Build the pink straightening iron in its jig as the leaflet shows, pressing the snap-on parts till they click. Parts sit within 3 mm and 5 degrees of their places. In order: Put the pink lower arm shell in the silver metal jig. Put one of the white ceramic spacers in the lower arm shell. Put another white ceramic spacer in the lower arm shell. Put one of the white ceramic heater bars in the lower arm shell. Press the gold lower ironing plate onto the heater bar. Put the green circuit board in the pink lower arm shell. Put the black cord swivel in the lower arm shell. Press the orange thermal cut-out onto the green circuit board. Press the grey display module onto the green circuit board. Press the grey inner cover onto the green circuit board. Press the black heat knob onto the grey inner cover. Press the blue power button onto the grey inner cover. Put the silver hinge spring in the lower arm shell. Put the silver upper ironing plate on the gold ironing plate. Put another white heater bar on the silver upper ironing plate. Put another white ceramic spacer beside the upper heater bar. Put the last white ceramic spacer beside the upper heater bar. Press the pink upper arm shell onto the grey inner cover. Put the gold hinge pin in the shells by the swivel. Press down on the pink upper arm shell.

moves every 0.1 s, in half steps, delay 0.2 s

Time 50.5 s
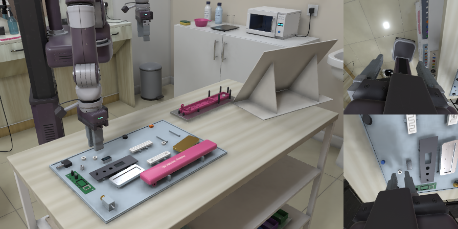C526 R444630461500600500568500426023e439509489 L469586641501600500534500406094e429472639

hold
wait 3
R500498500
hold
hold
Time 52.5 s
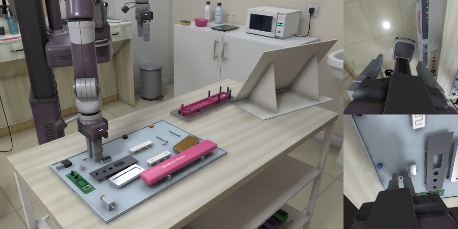C526 R442639461500600500568500426012e438517486 L469586641501600500534500406094e429472639

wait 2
R499484502
R499466502
R501440503
R504420506
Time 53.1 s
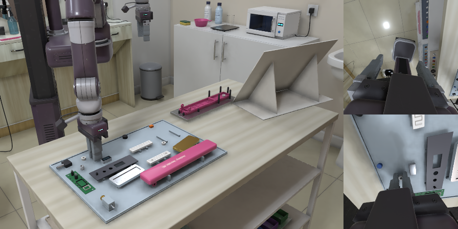C526 R442637461500600500568500426013e438514487 L469586641501600500534500406094e429472639

R524424528
R549444552
R565470571
R573488580
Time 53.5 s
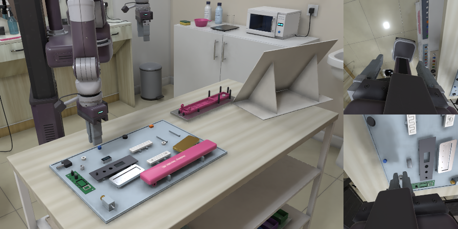C526 R446623465500600499568499426013e441501495 L468586641501600500534500406094e429472639

R576498582
R575498581e554492545
R574498583e552494549
R574498583e554496550
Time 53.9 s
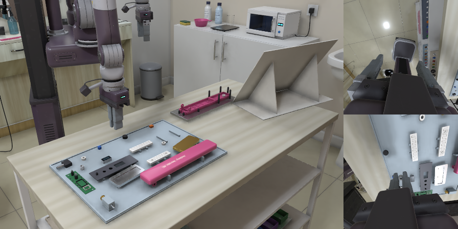C526 R462620481499600499568500426013e453497505 L469586641501600500534500406094e429472639

R576500584e556500551
R575500581e555502552
R575498581e552502556
R575498581e547504558
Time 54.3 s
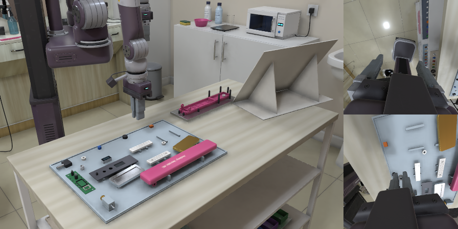C526 R478621499499600499568500426013e465497516 L469586641501600500534500406094e429472639

R576498582e544506559
R576498582503500499500e542508558 Le500502500
R576500584
R576500582
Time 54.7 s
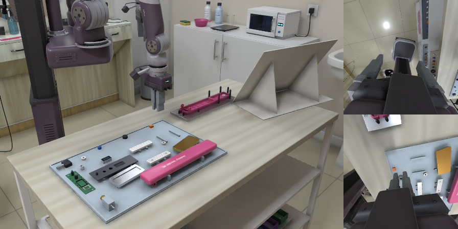C526 R495620516500600499568499426013e474498529 L469586641501600500534500406094e428472639

R575500581
R575500581
R576498582
R576498582
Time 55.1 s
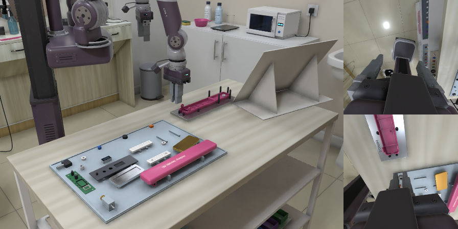C526 R511621533499600499568500426013e483501540 L469586641501600500534500406094e428472639

R576500582
R576500582
R576500582
R575500581501502498500
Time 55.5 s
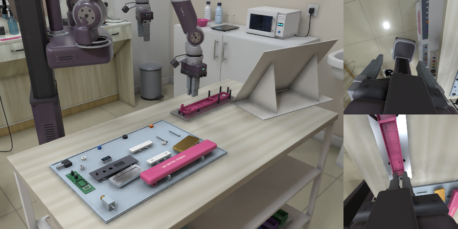C526 R526620548499600500568500426013e488505549 L469586641501600500534500406094e428472639

R575508581
R570518575
R550536555
R529550532
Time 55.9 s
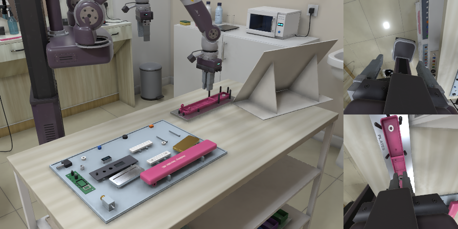C526 R542621566499600499567500426013e495513559 L469586641501600500534500406094e428472639

R512544513
R502528505
R499512502
hold
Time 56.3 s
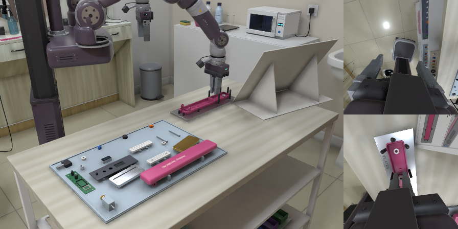C526 R550630574500600500567500426013e500526564 L469586641501600500534500406094e428472639

hold
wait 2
R496498499
hold
hold
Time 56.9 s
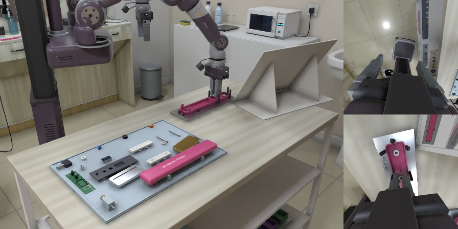C526 R550632574500600500567500426013e500527564 L469586641501600500534500406094e428472639

hold
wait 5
R499502502 Le513494500
R501508503
R501510503
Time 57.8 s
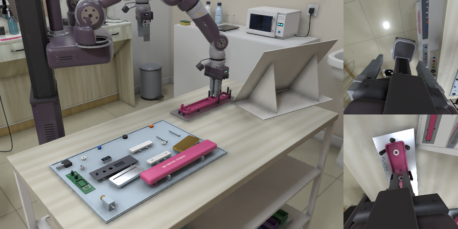C526 R549632574500600500567500426013e500527564 L469586641501600500534500406094e429471639

R501510503
R502508505
R502512505
R500512504
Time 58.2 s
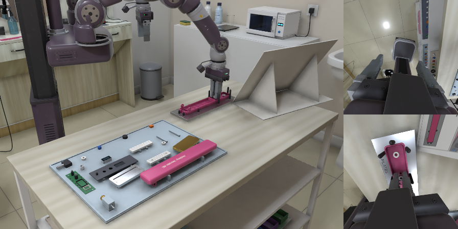C526 R550634575500600500567500426013e501529564 L469587641501600500534500406094e430471639

R501508503
R500504500
R496502499
hold
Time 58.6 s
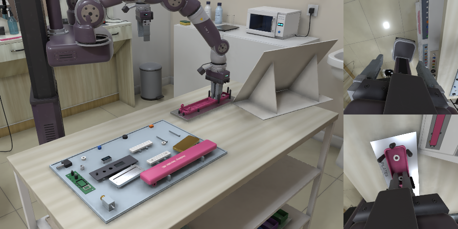C526 R551637575500600500567500426013e502532564 L469586641501600500534500406094e429471639

hold
hold
R498500499500500500510
R498500499500500500504
hold
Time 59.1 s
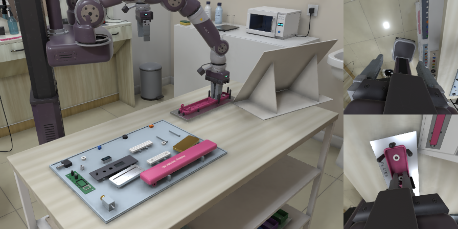C526 R551637575500600500567500426013e502532564 L469586641501600500534500406094e430471639

hold
hold
hold
R497484501
R498464499
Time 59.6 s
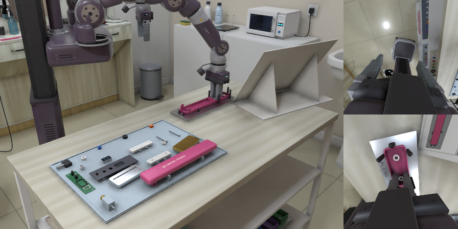C526 R551637575500600500567500426016e502532564 L469586641501600500534500406094e429471639

R495436496
R487420489
R461434466
R434460441
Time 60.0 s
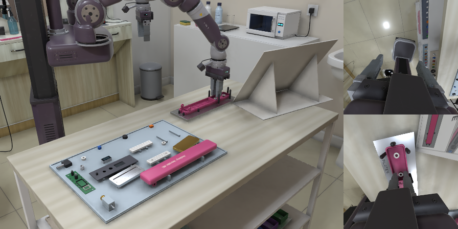C526 R550628574501600500567500426017e499521563 L469587641501600500534500406094e430471639

R419480425
R416492422
R416498422
R416498422
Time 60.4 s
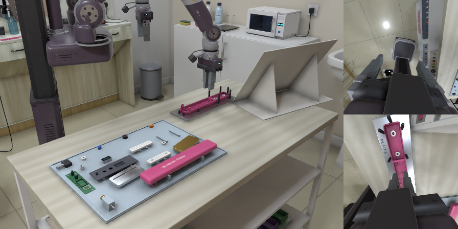C526 R537620562501600500567500426017e492508555 L469586641501600500534500406094e430471639

R414498421
R413498423499498502500
R413496423
R416496422
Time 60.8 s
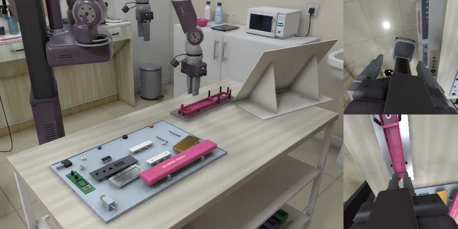C526 R519621545501600501567500426017e485501545 L469587641501600500534500406094e430471639

R417498420
R419500419
R425498415
R430498412
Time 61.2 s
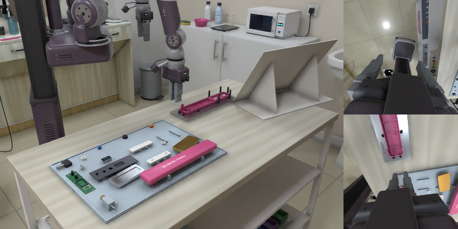C526 R502620528501600501568500426017e477498532 L469586641501600500534500406094e430471639

R437500406
R445500401497500501512
R453498397
R458498395
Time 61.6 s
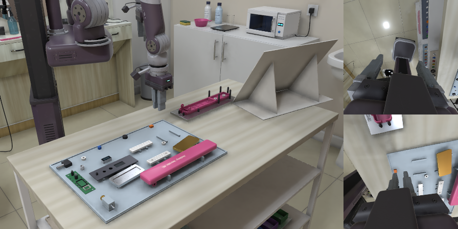C526 R490620511501600501568500426017e471497522 L469586641501600500534500406094e430471639

R463500392
R466506396
R473524417
R480540444
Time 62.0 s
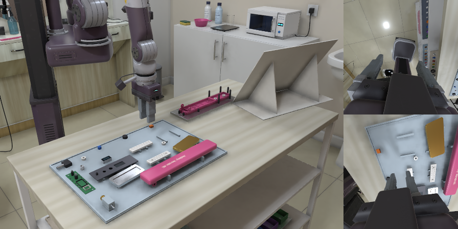C526 R481620488501600501568500426029e463499508 L469586641501600500534500406094e430471639

R489538472
R495526492
R498512499
hold
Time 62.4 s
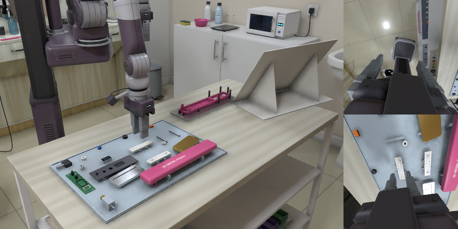C526 R477627475500600501568501426029e461506499 L469586641501600500534500406094e430471639

R497500501
hold
hold
hold
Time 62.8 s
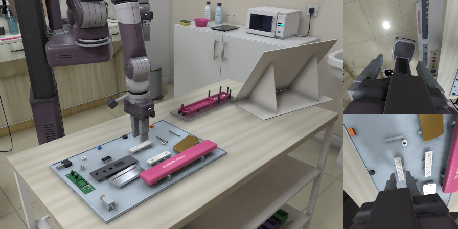C526 R477629475500600500568500426029e462508498 L469586641501600500534500406094e430471639

R499510504
R500522506
R500530506
R499530504
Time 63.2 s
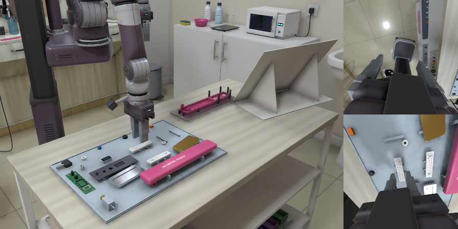C526 R477632476500600500568500426029e462510498 L469586641501600500534500406094e430471639

R497524503
R497514503
R499504502
hold
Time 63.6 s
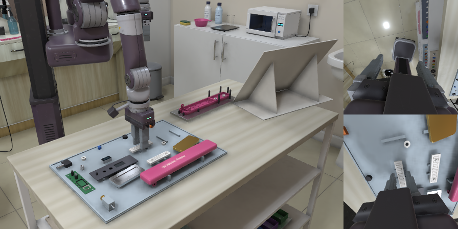C526 R477637476500600500568500426029e463514496 L469586641501600500534500406094e430471639

hold
R497498501500500500471
hold
hold
hold
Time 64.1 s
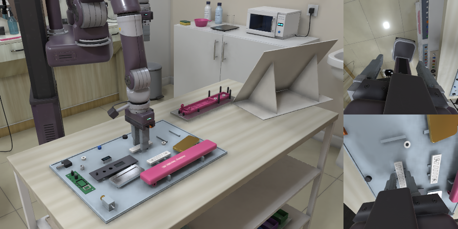C526 R477638476500600500568500426024e464515496 L469586641501600500534500406094e430471639

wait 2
R499486502
R499468502
R499442504
R502424511
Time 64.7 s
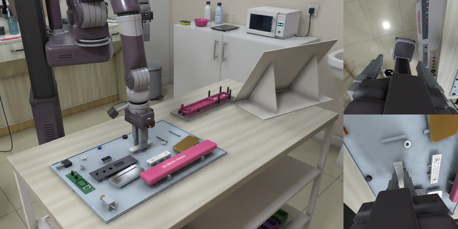C526 R477636476500600500568500426019e463512497 L469586641501600500534500406094e430471639

R513432541
R522452572
R527476593
R531492601
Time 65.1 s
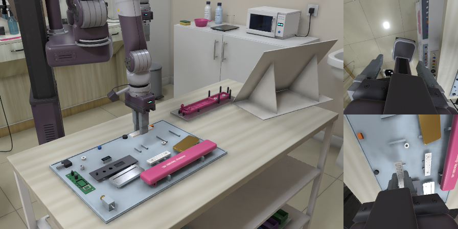C526 R479622482500600499568499426019e463500506 L469586641501600500534500406094e430471639

R534498604
R539498602
R544498600
R550500595
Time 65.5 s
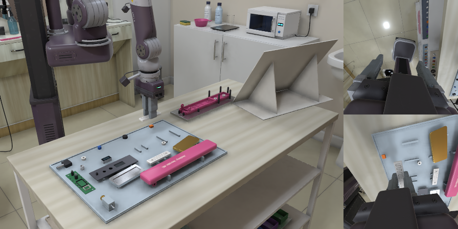C526 R485621500499600499568500426019e468497515 L469586641501600500534500406094e430471639

R558500590
R564498586
R570498581
R573500578
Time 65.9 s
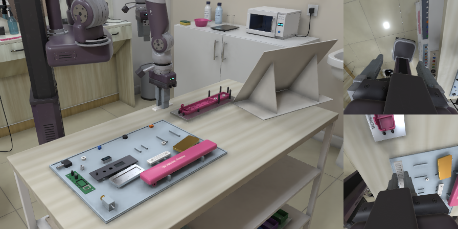C526 R498621523499600499568500426019e478498533 L469586641501600500534500406094e430471639

R578500578
R576500577
R577498575
R578498576
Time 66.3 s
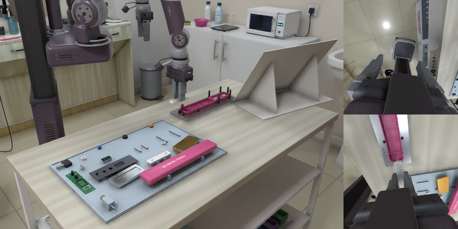C526 R512621537499600499568500426019e484500541 L469586641501600500534500406094e430471639

R578500576
R578500576
R578500576
R577500575
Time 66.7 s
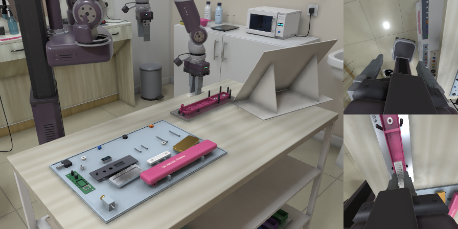C526 R531621555499600499568500426019e492507554 L469586641501600500534500406094e430471639

R577500575
R575504573
R558522556
R537536537
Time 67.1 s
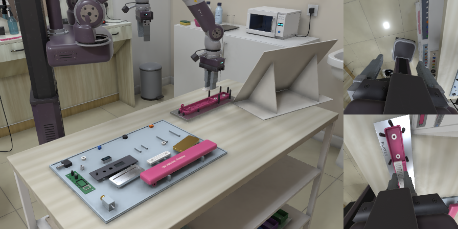C526 R547621571499600500568500426019e499518563 L469586641501600500534500406094e429471639

R518534520
R504524506
R499512502
hold
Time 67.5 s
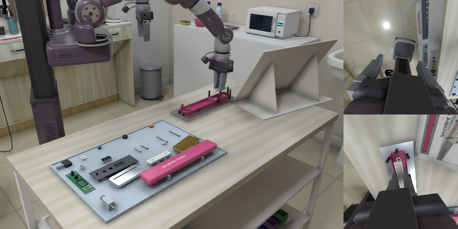C526 R555627578500600500568500426019e502527566 L469587641501600500534500406094e429471639

hold
hold
hold
hold
hold
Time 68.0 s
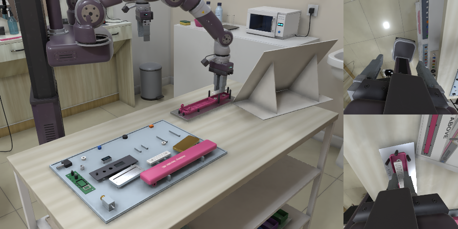C526 R555628579500600500568500426019e502528566 L469586641501600500534500406094e429471639

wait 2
R500502500
R500508500500502500500
R499512502
R499512502
R501512503
R501512503
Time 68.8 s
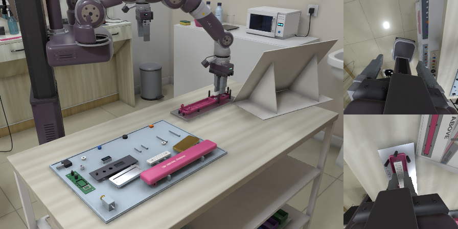C526 R555630579500600500567500426019e502530566 L469586641501600500534500406094e429471639

R499512502500500500500
R499506502
R497502501
hold
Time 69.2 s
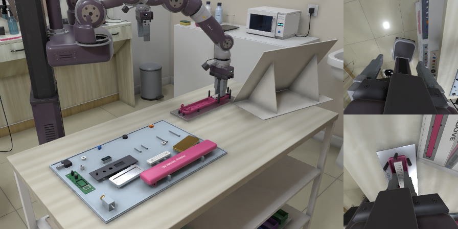C526 R556634579499600500567500426019e503534566 L469586641501600500534500406094e429471639

hold
hold
R498498499
hold
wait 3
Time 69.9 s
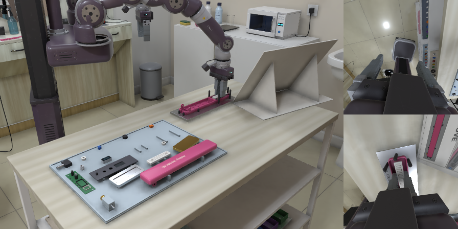C526 R556634579500600500567500426019e503534566 L469586641501600500534500406094e429471639

R498498499500500500510
R498498499500500500505
hold
hold
hold
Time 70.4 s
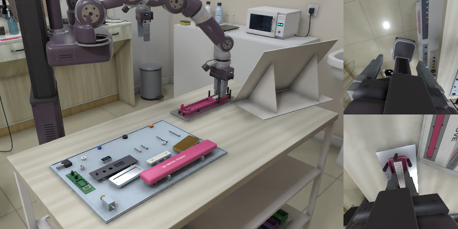C526 R556634579500600500567500426024e503534566 L469586641501600500534500406094e429471639

hold
R497484501
R496466499
R486442491
R474430478
R448446455500498500500
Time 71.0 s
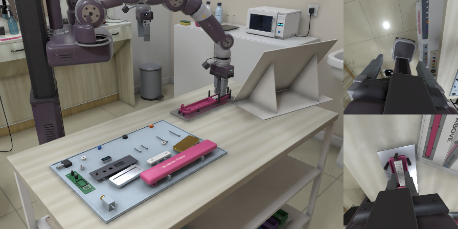C526 R555629579500600500567500426024e501527566 L469587641501600500534500406094e429471639

R426474434499494502500
R417492424499494502500
R416498422499494502500
R416498422499494502500
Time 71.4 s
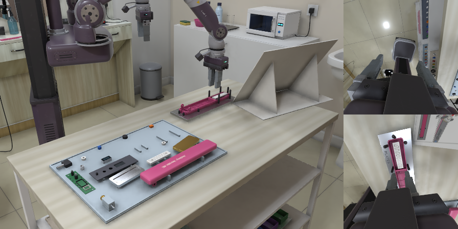C526 R544620568500600500569500428024e495512559 L469586641501600500534500406094e430471639

R415498424
R413498423499496502500
R413498423499494502500
R415498424497494501500
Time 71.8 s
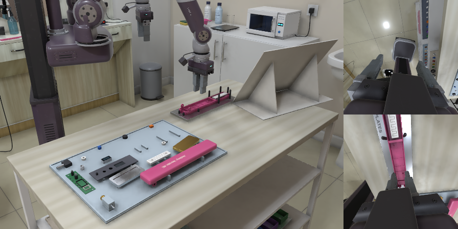C526 R527621552500600501571500430024e489504549 L469587641501600500534500406094e430471639

R415498424497494501500
R418498423499494502500e459486449 Le502500501
R421498420499494502500e457488444
R433498411498494499500e463492439
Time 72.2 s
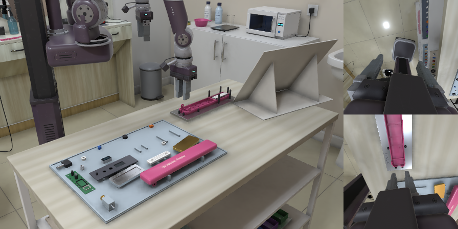C526 R509621535500600501575500433024e481499538 L469586641501600500534500406094e430471639

R451498403497494501500e473498435
R481500397497494501500
R507500394497494501532
R532500397497494501500
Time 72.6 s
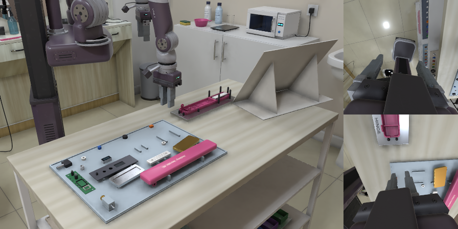C526 R498620518500600501577500436024e475498527 L469586641501600500534500406094e430471639

R549500401
R557504404498496499500
R557510410498494499500
R545526431
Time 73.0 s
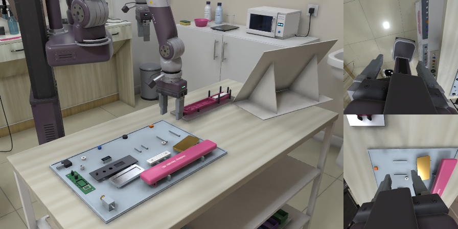C526 R504620496500600501579501439056e476503515 L469586641501600500534500406094e430471639

R527542455498498499500
R512540479
R505526493
R500512500
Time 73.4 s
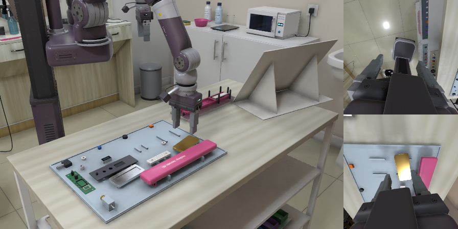C526 R514627480499600501581501442056e481516506 L469586641501600500534500406094e430471639

hold
hold
hold
hold
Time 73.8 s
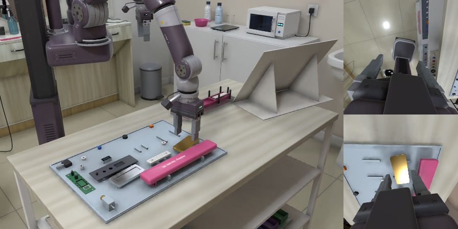C526 R514630480500600500581500442056e482517506 L469586641501600500534500406094e430471639

R497510501
R497522503
R499528504
R501528503499502497500
R499522504
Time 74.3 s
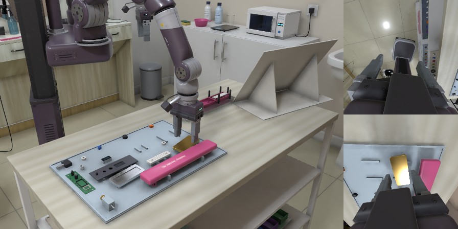C526 R514633480500600500581500442056e483521505 L469586641501600500534500406094e430471639

R499512504
R499504502
hold
hold
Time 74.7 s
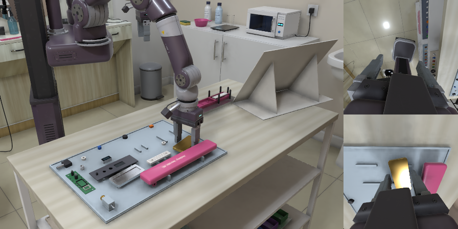C526 R515638481501600500581500441056e483523505 L469586641501600500534500406094e430471639

R497496501500500500460
R497496501500500500460
R497498501500500500460
R497498501500500500490
